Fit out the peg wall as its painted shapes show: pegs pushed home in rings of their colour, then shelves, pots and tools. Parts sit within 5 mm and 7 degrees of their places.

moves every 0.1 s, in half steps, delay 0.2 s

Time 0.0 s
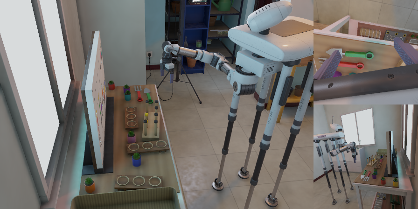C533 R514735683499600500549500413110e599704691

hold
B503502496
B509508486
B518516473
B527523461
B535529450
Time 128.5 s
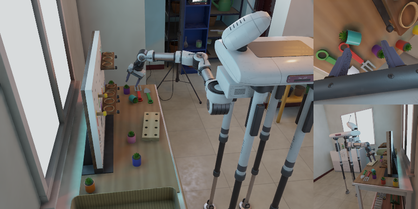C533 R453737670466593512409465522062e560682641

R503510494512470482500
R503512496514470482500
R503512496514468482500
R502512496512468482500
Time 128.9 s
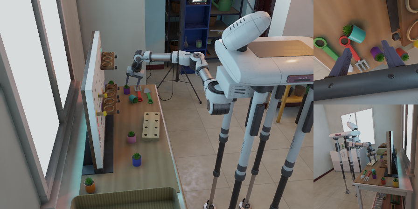C533 R454739669476596514403476498062e556681640

R503514496512470482500
R502514496512470482500
R502514498512470482500
R502518498514470482500
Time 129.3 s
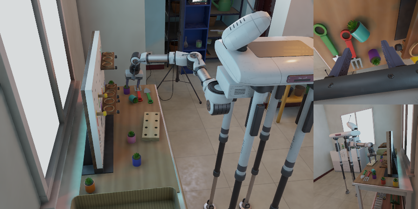C533 R455742668485597518404491473062e551680639

R502520498514470482500
R502522498512470482500
R502524500512470482500
R502526504512472484500
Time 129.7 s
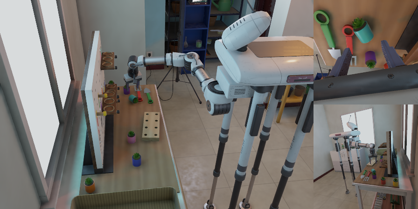C533 R455747668493596526413507451062e547680638

R500526504510476487500
R500520504507484491500
R500514504503490494500
hold
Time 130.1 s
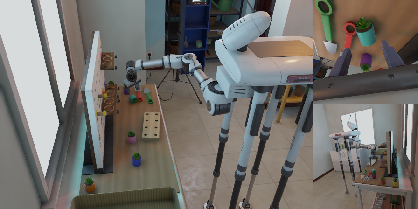C533 R455752669498595532424519438062e545682637

R500502500
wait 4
R500500498
hold
hold
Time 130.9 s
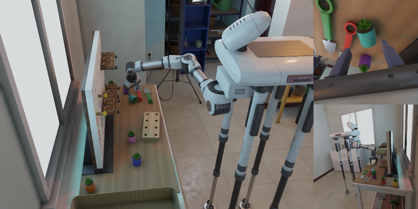C533 R456753669499595532425521437062e544682637

hold
R500508502
R499520506
R497540512
R498556516502500500500
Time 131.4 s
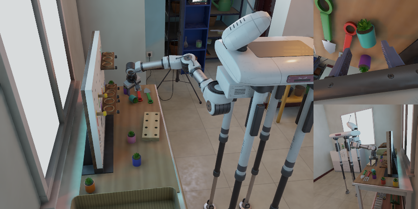C533 R455755669499595532425521437062e544683637

R498560516
R500558516
R499544512
R499528508500500500480
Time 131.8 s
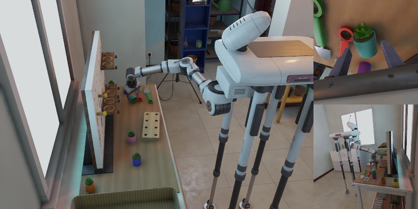C533 R455767673499594533425521437062e542690637

R500514504
R500506502
hold
hold
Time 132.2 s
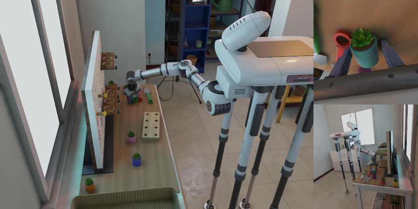C533 R455771674499594533425521437047e541692637

hold
R500500500500500500494
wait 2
R500488500498500502500
R500476498496502502500
R504464498490510503500
R508456497485516506500
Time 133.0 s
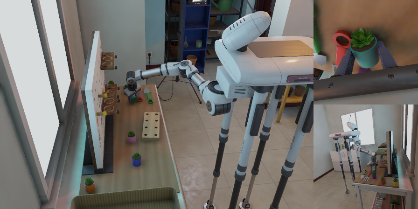C533 R455770674498595532425520437047e542691638

R510440497479522509500
R514428496475524509500
R516420496473524509500
R516418496473524511500
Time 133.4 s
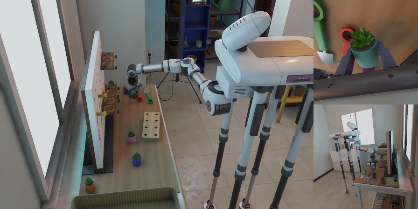C533 R457758673497598520417508445047e545687638

R514416496473526511500
R514416496473526509500
R512418497473524509500
R510420497475524509500
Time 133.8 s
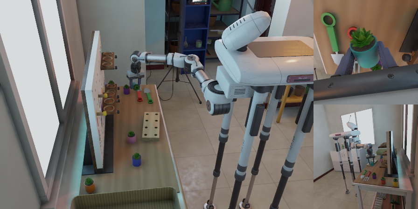C533 R460740672490600501408492462047e550683639

R508422497475524509500
R506424497473524511500
R504428498473524511500
R502430498475524509500
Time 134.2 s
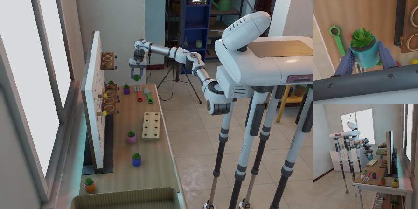C533 R462723672482597484404479482047e551679638

R498432498475526509500
R494434499473526511500
R492438501473524511500
R490442501475524509500
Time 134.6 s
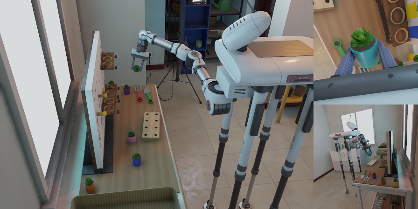C533 R462708671470591470405470506047e550677638

R486446500475524509500
R484448500473524511500
R482450500473526511500
R480454500475526509500
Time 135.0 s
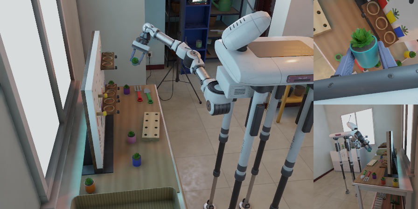C533 R459695671457581460410467529047e547676636

R476456501475524511500
R472458503473524511500
R468464504473524511500
R466466504475526511500
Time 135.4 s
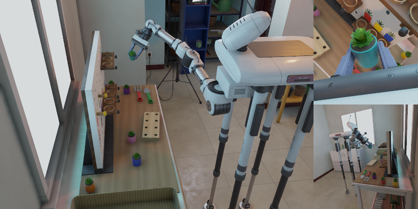C533 R455685672442568455421468552047e545676635

R464468504475526509500
R462470505473524511500
R456476505473524511500
R452480506475526511500
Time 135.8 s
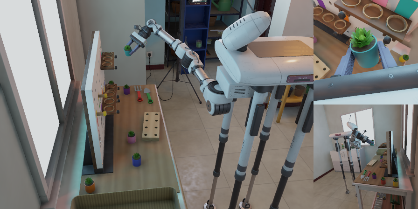C533 R447678673429554455435475572047e545677636

R450482504475526511500
R448484506473526511500
R444490507473524511500
R438496505475524511500
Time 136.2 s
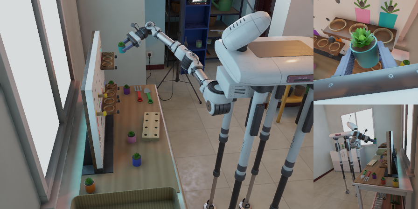C533 R437673674417539460452486586047e545681637

R434500504481520508500
R434506504487514506500
R448508502
R466508500
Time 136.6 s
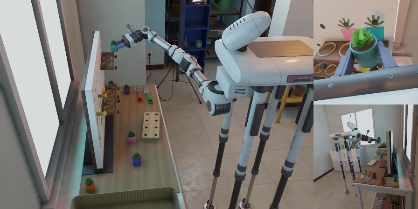C533 R423673675409527468466499594047e538684635

R486502500
R496500500
hold
hold
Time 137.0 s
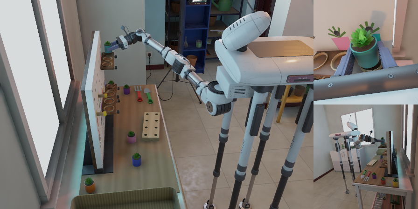C533 R417674675408526469468500595047e531684631

R496508498498500502500
R492516499497500504500
R494520501498500504500
R498518500500500502515
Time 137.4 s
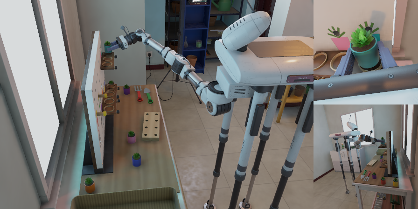C533 R416676675408525469468500595047e531685631

R500512500
hold
R500502500
hold
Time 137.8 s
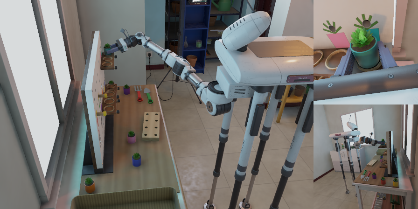C533 R416679675408524469468500595057e532687633

hold
hold
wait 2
R510496503
R525490509
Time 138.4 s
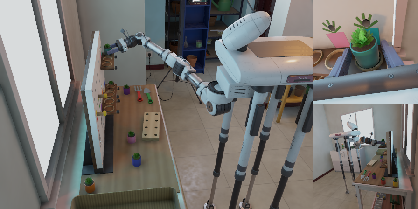C533 R416679675408524469468500595062e533688633

R549482518e551492522
R568482526500502498500
R575516535501508492500
R570558542502514484510
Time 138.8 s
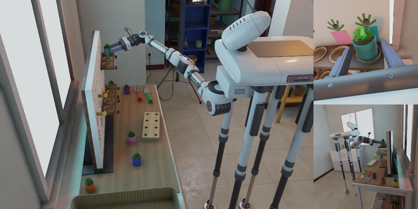C533 R427676680408525471470500595062e543686637

R558588545501518478500
R545600543501520474500
R537606538501520474500
R532608534503518477500
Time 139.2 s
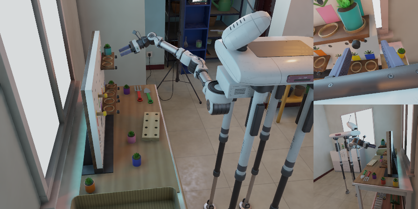C533 R438693688410539482482503598062e559690643

R530610531504518479500e533506506
R527610527502518480500e523504505
R523610525502516480500e514516502
R521612524502514482500e504518503
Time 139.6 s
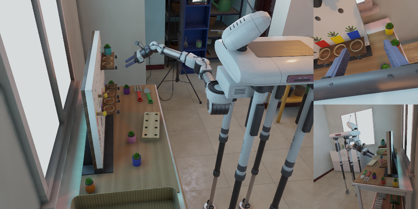C533 R445716695415553495496503600072e566692644

R517612522502514482500e496518502
R515610520502514482500
R510602517502514484500
R506588515502512486500
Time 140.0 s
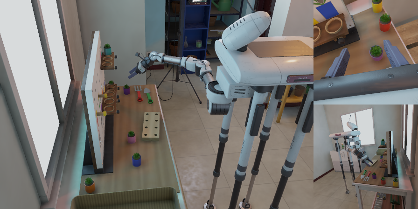C533 R449741700423564504507502600072e566697644

R501562510501510490500
R499538506501506492500
R500516504
R500504500500502498500
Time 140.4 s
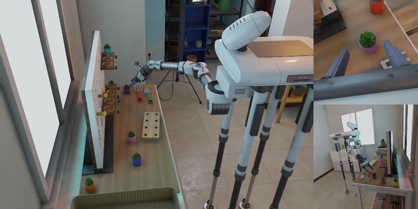C533 R449755702429570510514500599072e563699644

hold
hold
R494506501
R486516502
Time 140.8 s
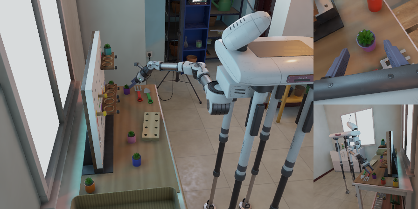C533 R449756702430571511515500599072e562699644

R476532503
R468542506
R463548507
R464546506
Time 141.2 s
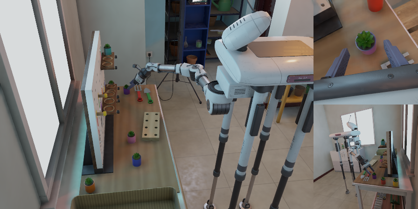C533 R443763703430571510515501599072e556704643

R474534503
R484520502502500500471
R492510503
R496506502
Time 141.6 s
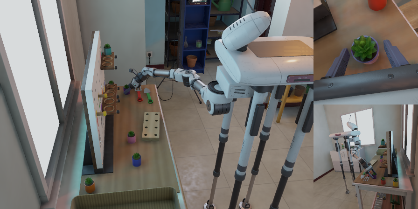C533 R439770704430571510515500599072e547711640

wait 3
R500500500500500500494
hold
hold
R500488498
R501474492500498500500
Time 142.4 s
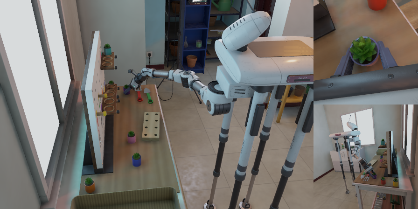C533 R438770704430571511515500599047e546711639

R504458469500494500500
R511448444500492500500
R513438426500490500500
R516432415498490500500
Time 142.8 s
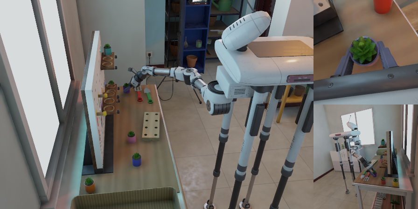C533 R439762697430571509512499599047e553704642

R513432410498490500500
R513434408500490500500e542420497
R511436406500490500500
R509436406498490500500
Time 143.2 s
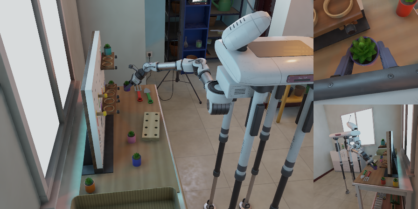C533 R442748678429571504505499600047e565688643

R507436405498490500500
R504438403500490500500
R502440403500490500500e518456486
R500442401498490500500e520484496
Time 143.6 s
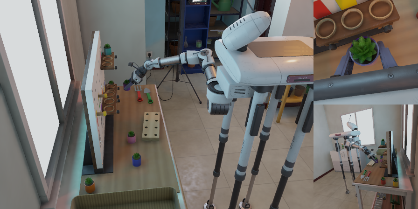C533 R444735658429571499498499600047e571672640

R498446402498490500500e516502502
R496448400500490500500e507514505
R492452398500490500500e497520506
R490456397500488500500e487518506
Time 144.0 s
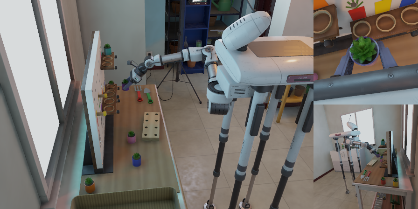C533 R443723636430571493490500600047e574671639

R485462395500488500500e474508501
R481468393500488500500e465496496
R477474392500488500500e453504498
R475482390498486500500e445502495
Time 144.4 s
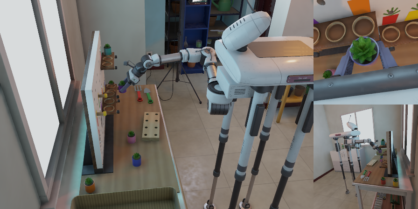C533 R440715613431571488482500598047e569672639

R469492393498486500500e440494489
R465500395500486502500e436490484
R464508406500486500500
R466514419500486500500
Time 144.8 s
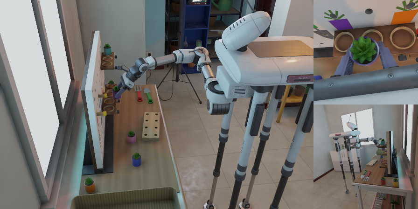C533 R434713590432571480472500596047e556671637

R473514447500490500500
R482512470500492500500
R490506487
hold
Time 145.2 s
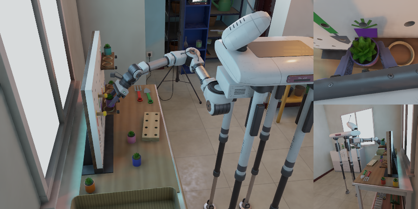C533 R428715577434571475464500593047e545672634

hold
hold
hold
R496508498498500502500
R492516497
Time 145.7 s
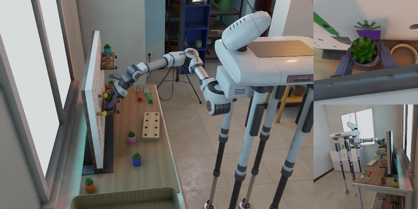C533 R427716576434571474464500593047e545673634

R494520499
R498518500500500500515
R500512500
hold
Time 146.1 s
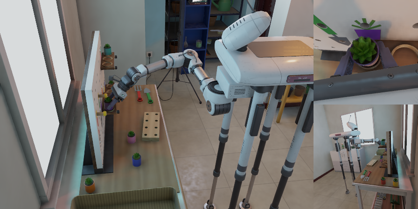C533 R426720576434570474464500593047e544675635

hold
hold
hold
R500502500
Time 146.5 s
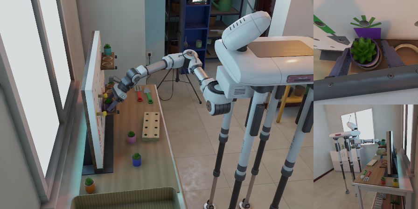C533 R426720576434570474464500593062e544675635

hold
hold
hold
R506490503
R517480506
